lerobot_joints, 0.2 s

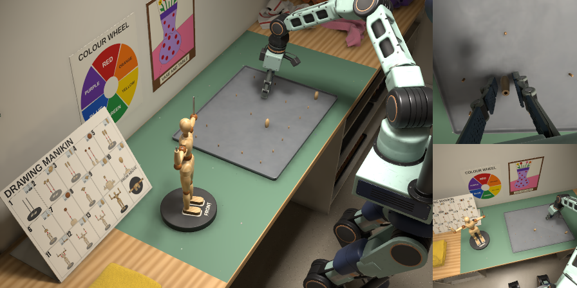R joints 54 67 43 73 -45 50 -21, 593 -296 33, 13 4 -99, -27 96 0, 33. Torso joints 330. Base. Camera -173 1364 1339, 38 -65 -65, -86 -51 0
{"j1.pos": 54.0, "j2.pos": 67.5, "j3.pos": 42.9, "j4.pos": 73.4, "j5.pos": -45.1, "j6.pos": 49.9, "j7.pos": -20.5, "grip.pos": 24, "t1.pos": 330.0, "forward.pos": 0.0, "left.pos": 0.0, "turn_left.pos": 0.0}

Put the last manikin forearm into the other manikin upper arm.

{"j1.pos": 54.0, "j2.pos": 67.5, "j3.pos": 42.9, "j4.pos": 73.4, "j5.pos": -45.1, "j6.pos": 49.9, "j7.pos": -20.5, "grip.pos": 0, "t1.pos": 330.0, "forward.pos": 0.0, "left.pos": 0.0, "turn_left.pos": 0.0}
